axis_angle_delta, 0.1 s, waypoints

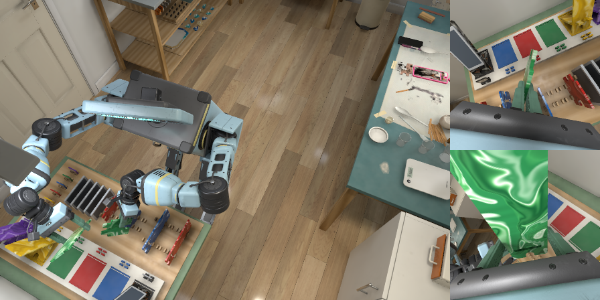R 623 -49 325, 2 58 -82, 73 -56 -38, 81. L 505 12 189, 56 -15 -81, -58 -77 -26, 5. Base. Camera 726 548 1417, -47 -21 -86, -38 92 -1

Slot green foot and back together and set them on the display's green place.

right position: 0.0 0.0 0.0; rotation: 0.08 -0.98 0.21 0.2; gripper: 7.1
left position: 2.1 -0.4 0.7; rotation: 0.04 -0.71 -0.70 17.5; gripper: 0.0
base: 0.0 0.0 0.0
